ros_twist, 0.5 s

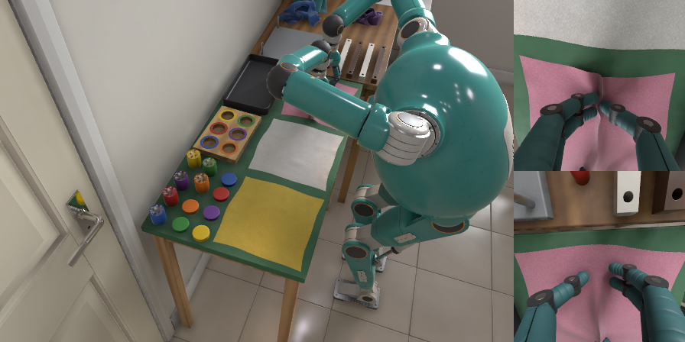R 356 -298 17, 0 0 -100, -100 0 0, 27, tips 0 -23 145, 12 21 146, -12 21 147. L 361 -139 16, -1 0 -100, 100 0 -1, 2, tips 0 9 144, 12 -10 145, -12 -10 145. Base. Camera 181 1010 1009, 21 -62 -76, -94 -33 1

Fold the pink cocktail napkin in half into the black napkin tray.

right_twist: {linear: {x: 0.000, y: 0.008, z: 0.017}, angular: {x: 0.00, y: 0.00, z: 0.00}}
right_gripper: {position: 0.051}
right_thumb: {thumb_x: 0.000, thumb_y: -0.008, thumb_z: 0.000}
right_index: {index_x: 0.000, index_y: 0.006, index_z: 0.000}
right_middle: {middle_x: 0.000, middle_y: 0.008, middle_z: 0.000}
left_twist: {linear: {x: 0.000, y: 0.000, z: 0.000}, angular: {x: 0.00, y: 0.00, z: 0.00}}
left_gripper: {position: 0.007}
left_thumb: {thumb_x: 0.000, thumb_y: 0.000, thumb_z: 0.000}
left_index: {index_x: 0.000, index_y: 0.000, index_z: 0.000}
left_middle: {middle_x: 0.000, middle_y: 0.000, middle_z: 0.000}
cmd_vel: {linear: {x: 0.000, y: 0.000}, angular: {z: 0.000}}
